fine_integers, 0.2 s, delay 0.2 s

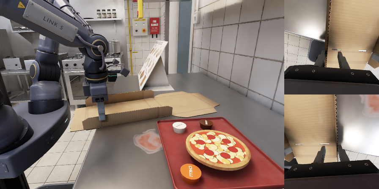R 390 -125 930, -3 12 -99, 23 -96 -13, 38. L 351 42 929, 2 -11 -99, 23 -97 11, 38. Base. Camera 511 -633 1170, 4 94 -33, 100 -5 -4
39022,-12511,93042,-29932,-3585,301,3773,35106,4179,92923,30057,3594,164,3762,0,0,0

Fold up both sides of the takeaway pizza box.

41041,-14439,92421,-28366,-5231,643,3473,36227,-2192,92496,28413,5235,711,3462,2,-2,2
